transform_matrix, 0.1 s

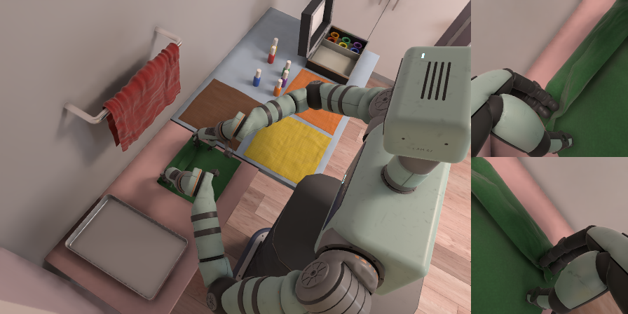R 517 -100 18, 8 1 -100, 99 13 8, 31, tips 13 19 105, 19 62 106, 3 64 106. L 520 71 18, 8 -1 -100, -99 15 -8, 30, tips 13 -18 105, 18 -60 106, 3 -62 106. Base. Camera 219 419 969, 16 -49 -86, -87 -48 11
right matrix: -0.132 0.988 0.079 0.517 0.991 0.131 0.011 -0.100 0.001 0.080 -0.997 0.018; gripper: 0.031; thumb: 0.013 0.019 0.105; index: 0.019 0.062 0.106; middle: 0.003 0.064 0.106
left matrix: -0.150 -0.985 0.081 0.520 -0.989 0.149 -0.009 0.071 -0.004 -0.082 -0.997 0.018; gripper: 0.030; thumb: 0.013 -0.018 0.105; index: 0.018 -0.060 0.106; middle: 0.003 -0.062 0.106
base: 0.000 0.000 0.000

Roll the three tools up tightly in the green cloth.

right matrix: -0.132 0.988 0.079 0.517 0.991 0.132 0.010 -0.100 0.000 0.079 -0.997 0.018; gripper: 0.058; thumb: 0.013 0.006 0.104; index: 0.016 0.081 0.103; middle: 0.003 0.073 0.105
left matrix: -0.150 -0.986 0.077 0.520 -0.989 0.149 -0.011 0.071 -0.001 -0.078 -0.997 0.018; gripper: 0.057; thumb: 0.013 -0.006 0.105; index: 0.018 -0.075 0.105; middle: 0.004 -0.072 0.105
